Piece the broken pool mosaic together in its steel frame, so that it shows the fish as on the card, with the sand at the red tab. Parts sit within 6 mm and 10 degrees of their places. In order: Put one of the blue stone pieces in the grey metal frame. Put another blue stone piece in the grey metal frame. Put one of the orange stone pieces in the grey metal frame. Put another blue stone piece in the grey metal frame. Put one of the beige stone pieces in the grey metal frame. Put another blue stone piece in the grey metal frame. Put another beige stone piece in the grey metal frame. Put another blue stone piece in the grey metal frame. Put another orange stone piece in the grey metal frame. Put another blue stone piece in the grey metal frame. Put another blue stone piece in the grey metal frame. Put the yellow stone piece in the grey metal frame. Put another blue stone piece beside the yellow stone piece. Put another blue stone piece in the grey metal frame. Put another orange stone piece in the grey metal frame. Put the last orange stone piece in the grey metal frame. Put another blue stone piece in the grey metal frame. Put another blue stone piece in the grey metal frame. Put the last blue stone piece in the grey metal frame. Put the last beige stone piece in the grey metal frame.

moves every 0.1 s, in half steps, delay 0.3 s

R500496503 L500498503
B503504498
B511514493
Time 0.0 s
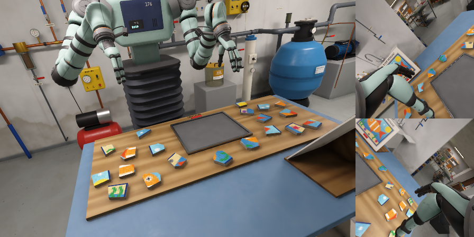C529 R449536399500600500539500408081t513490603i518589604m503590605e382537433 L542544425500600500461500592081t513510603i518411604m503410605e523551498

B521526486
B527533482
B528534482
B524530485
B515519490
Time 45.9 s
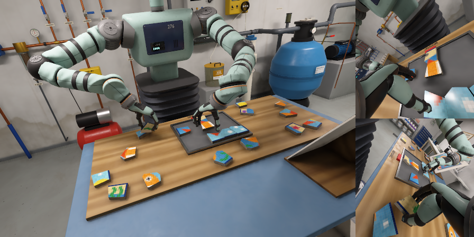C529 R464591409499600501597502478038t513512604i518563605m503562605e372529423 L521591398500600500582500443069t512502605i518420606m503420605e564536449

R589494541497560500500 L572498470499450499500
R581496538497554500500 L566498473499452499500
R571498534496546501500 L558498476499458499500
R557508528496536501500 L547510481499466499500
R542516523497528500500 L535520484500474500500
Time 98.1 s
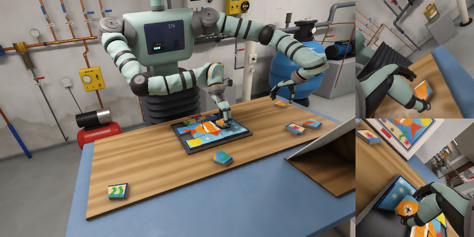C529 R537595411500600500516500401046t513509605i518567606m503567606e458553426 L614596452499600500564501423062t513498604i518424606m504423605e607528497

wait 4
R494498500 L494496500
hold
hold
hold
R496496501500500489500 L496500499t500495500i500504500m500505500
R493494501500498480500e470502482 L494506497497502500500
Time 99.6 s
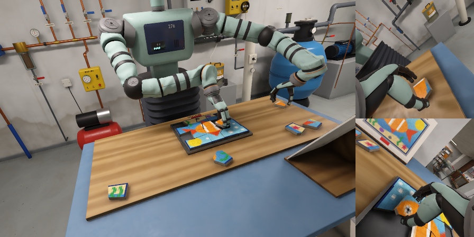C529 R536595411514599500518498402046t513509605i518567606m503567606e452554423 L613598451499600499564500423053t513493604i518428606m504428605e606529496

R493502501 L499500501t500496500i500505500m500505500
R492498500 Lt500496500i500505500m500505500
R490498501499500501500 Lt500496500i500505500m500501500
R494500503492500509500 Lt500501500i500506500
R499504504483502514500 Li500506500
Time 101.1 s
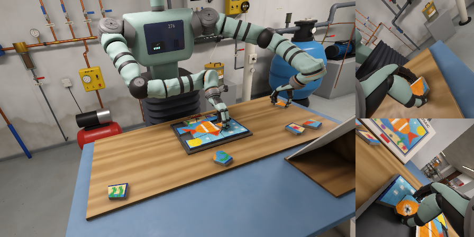C529 R536598411503598482519482403045t513509605i518567606m503566605e456556427 L613601451499600500564500423037t513487604i518438606m504436605e605531495

Rt500498500i501502500m500502500 L497484500
R499494501t500498500i500502500m500503500 L497474500
R499486499t500497500i500503500m500504500e504492493 L492464500500496500500
R499474499t500492500i500510500m500510500e503490492 L476458493500488500500
R496466496501498501500t500491500i500511500m500511500e500490492 L458458486500480500500
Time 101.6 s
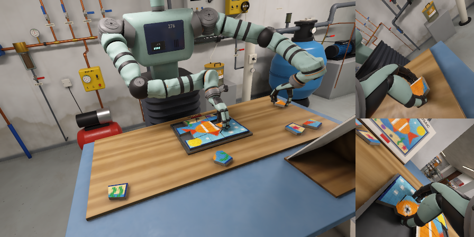C529 R536598412503598482519482403048t513507605i518568606m503567605e456556427 L613599451499600500564500423037t513487604i518438606m504436605e605530496

R493468487504494501500t500494500e493484482 L431474476500468500500
R491476472508488503500 L409490466500458500500
R489488452513480504500 L391496459500448500500
R484494436517474506500 L378496455500440503500
R483496427517470506500 L374496454500438503500
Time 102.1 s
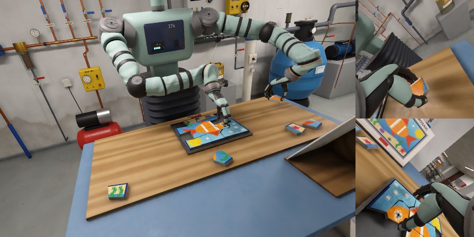C529 R535591409503599485522485404068t513498605i518580606m503579605e455553424 L601591447501600500578499437037t513487604i518438606m504436605e608525498

R483496421516466504500 L371496454499438501500
R483494421510466501500 L371498454499438501500
R481494422504466499500e469464469 L371498454499438501500
R481496422501466499500e472468475 L375496455497440503500
R481498422500468497500e482476482 L380496457497442503500
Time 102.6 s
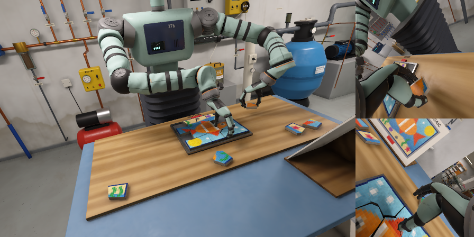C529 R532591390499600500548500412069t513498605i518580606m503580605e446543412 L568591434501600501599499488037t513487604i518438606m504436605e606530498

R483510432500472497500 L397506462499450501500
R486518446499476499500 L416514471497460500500
R490518462499484499500 L441514480496474501500
R493514479499490499500 L465510490497484503500t501494499
R496508493 L483504497499492501500
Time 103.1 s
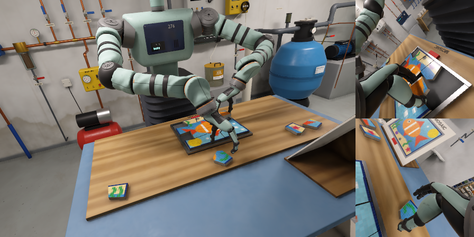C529 R527593370500600501572501431069t513498605i518580606m503580605e440536406 L537592423501600502592498539037t513487604i518438606m504436605e601538490

L494500500
hold
L497498500
hold
hold
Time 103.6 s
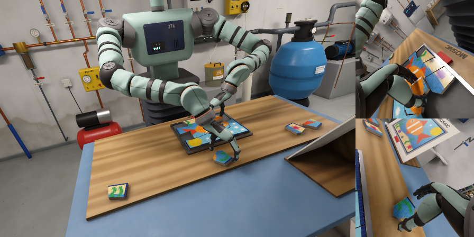C529 R527596365500600500576500435069t513498605i518580606m503580605e441536406 L531595421500600500587500549037t514487604i518438606m504436605e597542487

hold
R496508501t500503500i500496500m501495500 L499496501506500508500
R496520501 L500496500511500517500
R499520501t500503500m500495500 L501498499514502520500
R497514500500500500500t500503500i500496500m500495500 L500498497513502518500
R496506501t500503500m500495500 L499502499509500511500
R497500503t500503500i500496500m500495500 L497508503
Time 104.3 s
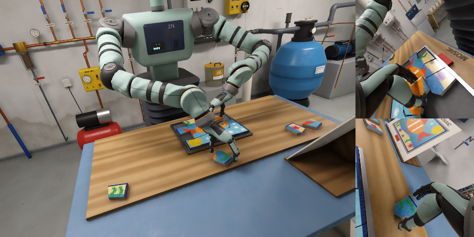C529 R526598366500600500576500435064t513500605i518577606m504577605e441537407 L531595421494600505587503549037t514487604i518438606m504436605e597543487

R497498503t500503500i500496500m500495500 L500506503
Rt500503500i500496500m500495500 L503502500
Rt500503500i500496500m500495500 L503500497
Rt500503500i500496500m500495500 L503498497497500500500
Rt500499500i500500499m500499500 L501500501489500500500
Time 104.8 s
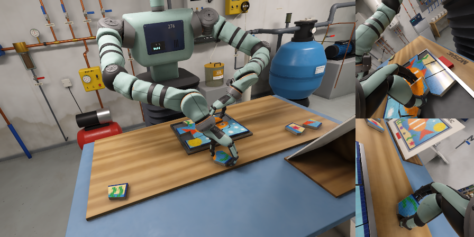C529 R526601365500600500576500435054t513504605i518572606m503570605e442538408 L531596420485598512587508548037t514487604i518438606m504436605e596544486

Rt500504500i500498500 L500502506480498500500
Rt500505500 L499502507476498501500
Rt500506500i500497500m500498500 L499502507477498503500
L499502504484498501500
hold
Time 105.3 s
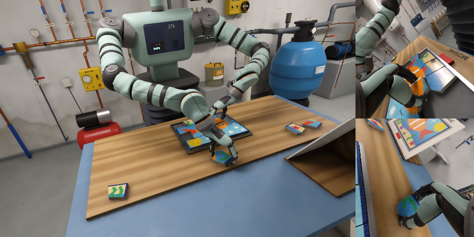C529 R526601365500600500576500435051t513505605i518570605m503567605e442538408 L532597420484599503587512548037t514487604i518438606m504436605e596546490

Rt500506500i500497500m500497499
hold
hold
Lt500497500i500502500m500502500
R499496504 Lt500499500i499500500m500500501
R499490504 Lt500501500i500499500m500499500
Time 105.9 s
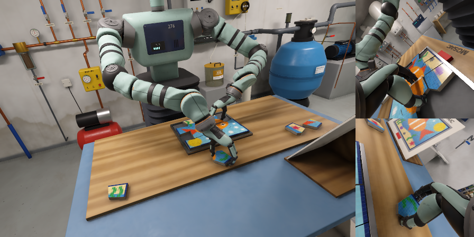C529 R526601365500600500576500435049t513506605i518569605m503566605e442538408 L532598420483598492586519547037t514487604i518438606m504436605e596548495

R499484501 L499498501t500502500i500498500m500498500
R499474501 L499494501t500502500i500497500m500497500
R499464504500498500500 L499486501t500503500i500497500m500496500
R500458514500492500500 L499474501t500508500i500489500m500491500
R504458527501486499500 L503466500500496500500i500489500m500491500
R507472541500478500500 L521468499503486497500t499505500e510486507
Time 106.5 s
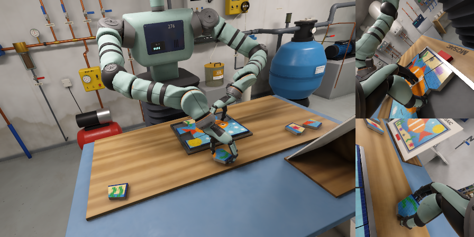C529 R527598366500600500576500435049t513506605i518569605m503566605e441537407 L532598420483598492586519547041t514489604i518436606m504434605e596548495

R510488555500470500500 L542476494507476496500e514482511
R514496568500462500500 L568488488510462493500
R517498576501456501500 L592496484513448490500
R519498583503454500500e507496501 L612496481513434487500
R520496585501452499500 L624496477513426484500
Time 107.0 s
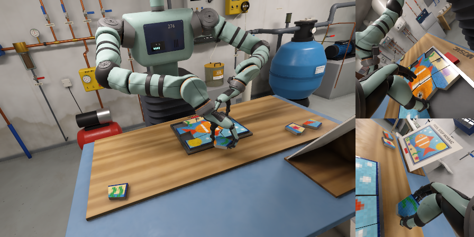C529 R529591375500600500586500449049t513506605i518569605m503566605e438535405 L537591419485599493581516556059t513496604i518424606m504425605e600544497

R519496583500452500500 L631496476510424487500
R517498585501452501500 L634496476504424493500
R519496586503452500500 L636498477501422496500
R519496583501452499500 L637498478501422496500
R519498581501454499500 L631498478500424497500
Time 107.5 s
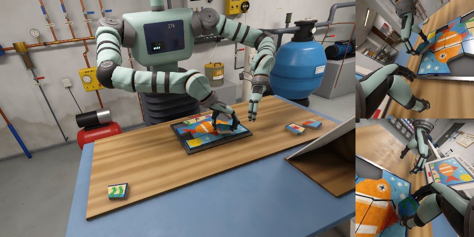C529 R534591397500600499600500491049t513506605i518569605m503566605e439535406 L569591413498600500533501594060t513497604i518424606m504425605e605536503

R516498575500458500500 L624498480500428497500
R511506562500466500500 L606508481500438497500
R509514548501474501500 L582520486499450496500
R506514534503482500500 L555520490499466496500
R501510521501490499500 L531512494500480497500
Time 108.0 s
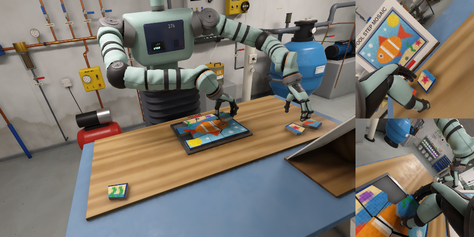C529 R540591419500600500594500535049t513506605i518569605m503566605e447537409 L607591407499600501462499592060t513497604i518424606m504425605e605535501

R499504510500496500500 L513506499
R499500504
hold
hold
hold
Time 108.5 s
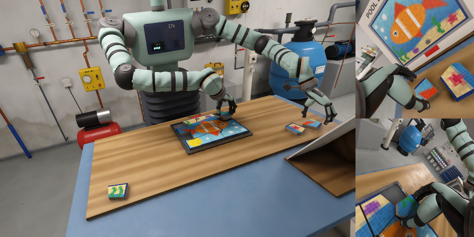C529 R542595427500600500587500549049t513506605i518569605m503566605e451540412 L622596404500600501437499578060t513497604i518424606m504425605e602539496

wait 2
R499498499 L496508501500498500500t500493500i500503500m500505500
R500500500501498501500 L496518501
R500504500 L496518501i500503500m500505500
R500506500 L499512501t500495500i500503500m500505500
R499504501497502503500 L499506501t500495500i500503500m500505500
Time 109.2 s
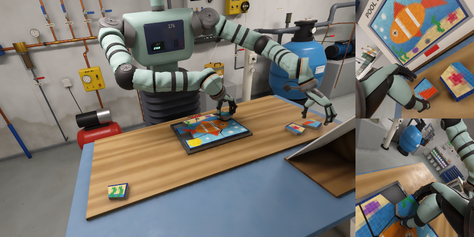C529 R542595427500600500587500549049t513506605i518569605m503566605e451540412 L621597404500600501437500578058t513496604i518425606m504425605e602539495

R500502503496502507500 L496500501t500501500i500503500m500505500
R500502503494500509500 L496498501t500502500i500504500m500505500
R500500503494500509500 Lm499500500
R499500501496500507500 Li500504500
R499498501 L499496501i500505500
